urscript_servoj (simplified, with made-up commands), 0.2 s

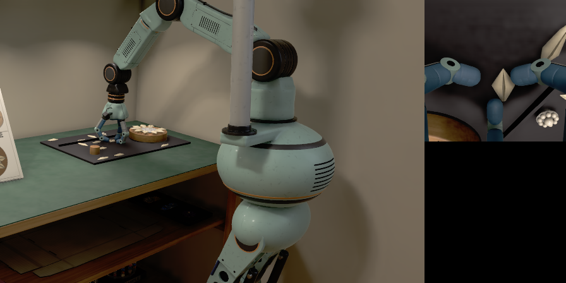R joints -5 60 78 -1 37 6, 587 48 9, 1 0 -100, 100 -2 1, 36, tips 0 -25 133, 22 13 133, -24 13 134. Torso joints 314. Base. Camera -804 1252 518, 60 -76 -25, -77 -63 9
servoj([-0.0794, 1.0443, 1.3549, -0.0095, 0.6490, 0.1101])
rq_move(191)
set_thumb([0.000, -0.025, 0.133])
set_index([0.022, 0.013, 0.133])
set_middle([-0.024, 0.013, 0.134])
set_torso([0.314])
set_base([0.000, 0.000, 0.0000])

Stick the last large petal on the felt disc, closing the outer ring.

servoj([-0.0799, 1.0336, 1.3515, -0.0071, 0.6636, 0.1083])
rq_move(192)
set_thumb([0.000, -0.025, 0.132])
set_index([0.022, 0.012, 0.133])
set_middle([-0.023, 0.013, 0.133])
set_base([0.000, 0.000, 0.0001])
